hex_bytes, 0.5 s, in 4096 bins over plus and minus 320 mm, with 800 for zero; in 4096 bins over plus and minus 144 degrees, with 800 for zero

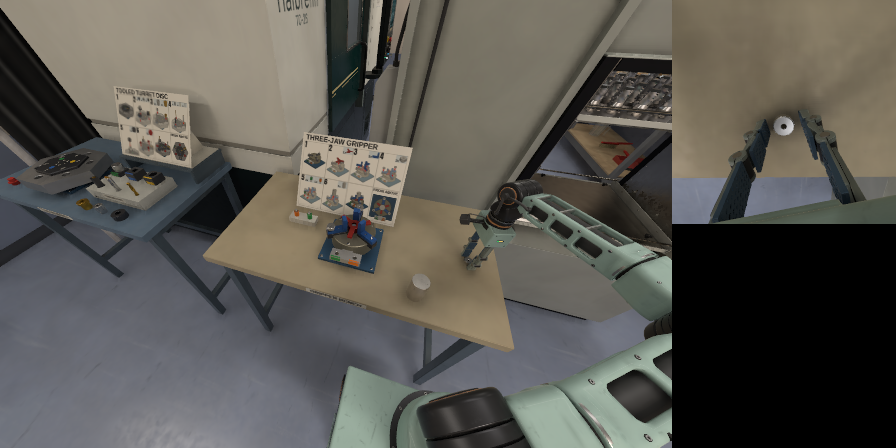R 454 632 436, 0 100 0, 5 0 100, 44. Base. Head 17 47. Camera 659, 0 73 69, 100 0 0

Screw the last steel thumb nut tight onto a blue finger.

7FF800804800800800FFF800800800800800
